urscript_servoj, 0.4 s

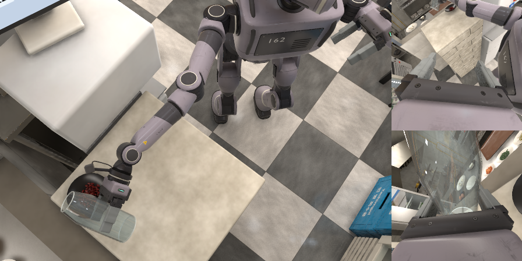R joints 102 21 95 28 132 25 -4, 699 -675 157, 87 -47 -15, -39 -48 -79, 86. L joints 98 33 -27 116 -73 90 -4, 305 78 280, 30 -80 -51, -90 -6 -42, 94. Torso joints 347. Camera 741 -410 1128, -28 3 -96, 12 99 0
servoj([1.7808, 0.3596, 1.6595, 0.4939, 2.3085, 0.4391, -0.0659]) # right
rq_move(22) # right
servoj([1.7098, 0.5810, -0.4742, 2.0246, -1.2826, 1.5723, -0.0643]) # left
rq_move(0) # left
set_torso([0.347])

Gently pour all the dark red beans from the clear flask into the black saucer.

servoj([1.7296, 0.3480, 1.5015, 0.4377, 2.3274, 0.4173, -0.4849]) # right
rq_move(50) # right
